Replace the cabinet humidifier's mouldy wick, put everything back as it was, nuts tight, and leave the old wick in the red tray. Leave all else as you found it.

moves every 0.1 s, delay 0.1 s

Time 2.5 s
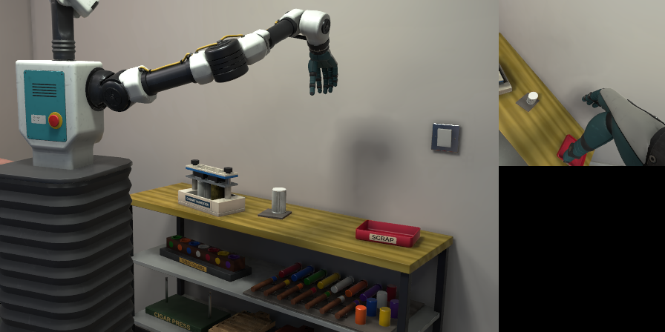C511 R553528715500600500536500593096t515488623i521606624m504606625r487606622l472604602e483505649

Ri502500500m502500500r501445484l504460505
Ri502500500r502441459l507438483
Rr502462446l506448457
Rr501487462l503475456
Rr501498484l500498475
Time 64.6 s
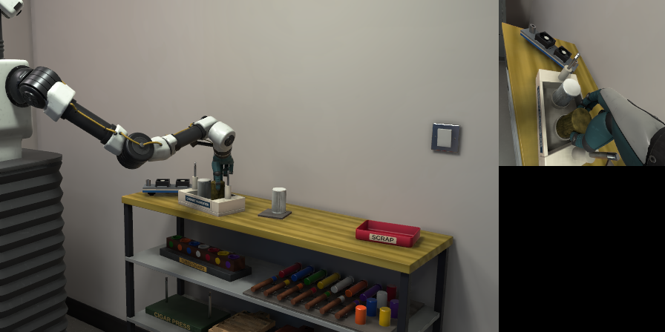C511 R473617778500600500496500600042t515517624i524575625m506574625r490540562l479540556e410576710

R498480499r500500497l500500498
R498485499t502523495r500500497l501501498
hold
Rt502524495r500501497l500501498
hold
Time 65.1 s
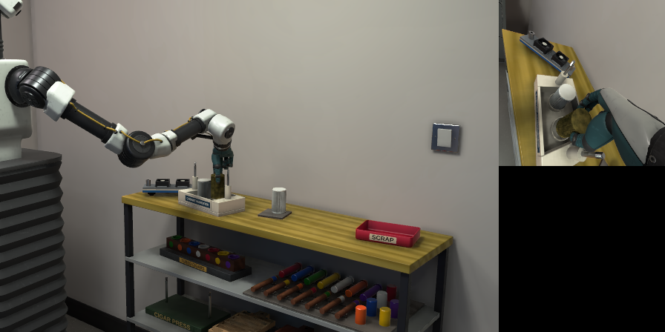C511 R473612778500600500496500600042t515517624i524574625m506573625r491540558l479541553e411575709

hold
R498490499t502521496i499489498m499490497r499501499l500501499
R498479499t502519496i499490498
R499460499t502518497m500491498r499501499l500501499
R498445500t502517497i499491498m500492498r500501499
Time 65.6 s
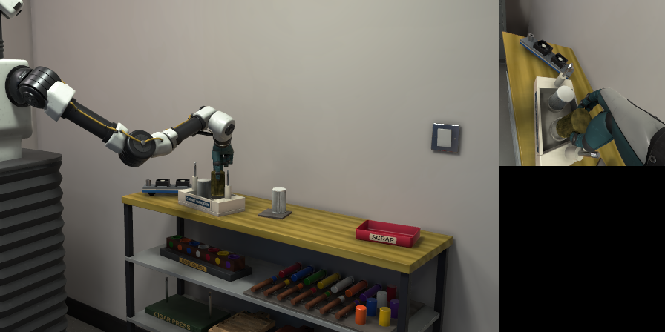C511 R473606778500600500496500600042t515516624i524574625m506573625r490542557l478542551e413573709

R498436500t501517497
R498438499t501516497r500501499
R498450499i499492499
R498465499m500493498
R498482500
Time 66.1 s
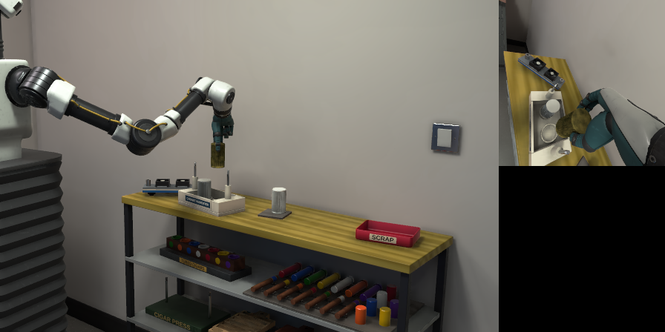C511 R473581778501600500496500600042t515516624i524574625m506573625r490543556l478542551e417565712

hold
Rt501515498
R498498499
hold
B500499500
B501495500
B501489500
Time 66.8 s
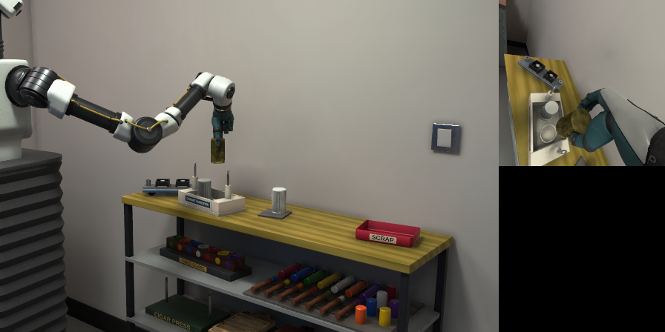C511 R473579778500600500496500600043t515516624i524574626m506573625r490543556l478542551e418564712

B502482500
B502476500
B503470500
B504465500
B504460500
